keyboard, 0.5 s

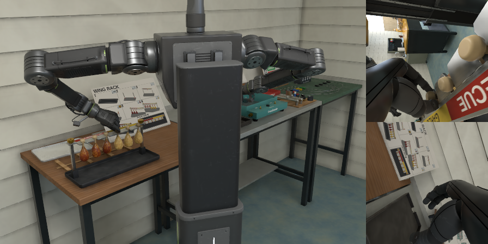R 253 474 1732, -10 82 56, -85 -37 38, 50, tips 12 8 105, 20 71 105, 5 70 105, -8 34 55, -18 33 50. L -294 502 1400, 36 75 55, -85 3 52, 6, tips 12 -25 105, 13 -50 106, 6 -38 52, -9 -36 47, -18 -35 43. Base. Camera 1534, -1 32 95, 100 2 0

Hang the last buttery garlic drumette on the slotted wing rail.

R> x1 L> z3 thumb -5 20 5 index -3 -18 6 ring 1 0 0
